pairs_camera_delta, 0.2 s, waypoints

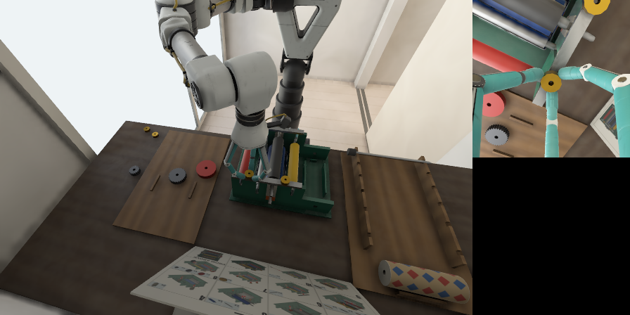R 36 45 602, 4 63 78, -27 76 -60, 22, tips 0 -18 199, 15 8 200, -15 10 199. Base. Camera 644, -4 -63 -77

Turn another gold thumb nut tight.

position x=+0 y=+0 z=+0 rotation rx=+1.2 ry=+22.2 rz=+27.5 grip=-17 thumb thumb_x=+0 thumb_y=+14 thumb_z=-5 index index_x=-20 index_y=-10 index_z=-8 middle middle_x=+19 middle_y=-13 middle_z=-8 | base forward=+0 left=+0 turn_left=+0.0
